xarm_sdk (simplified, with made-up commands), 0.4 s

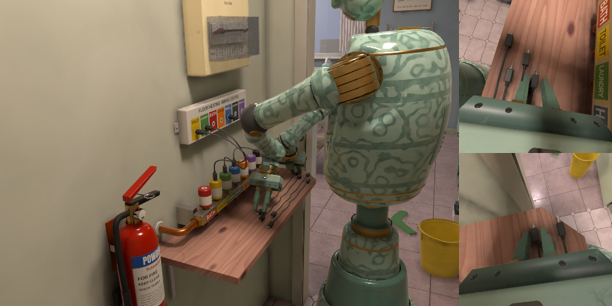R 355 -314 18, -1 -59 -81, -100 1 0, 21. L 358 79 18, 0 59 -81, 100 1 0, 24. Base. Camera -127 1197 615, 45 -84 -31, -89 -46 -4
right.set_servo_cartesian([354.6, -313.6, 17.6, 179.7, -36.1, -90.3])
right.set_gripper_position(166)
left.set_servo_cartesian([357.8, 78.8, 17.6, 179.8, -36.2, 90.6])
left.set_gripper_position(183)
base.move(0.0, 0.0, 0.0)

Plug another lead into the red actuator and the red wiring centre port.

right.set_servo_cartesian([354.8, -312.5, 18.1, 179.8, -36.0, -90.3])
right.set_gripper_position(4)
left.set_servo_cartesian([357.7, 78.2, 16.9, 179.7, -36.2, 90.5])
left.set_gripper_position(0)
base.move(0.2, 0.0, 0.0)
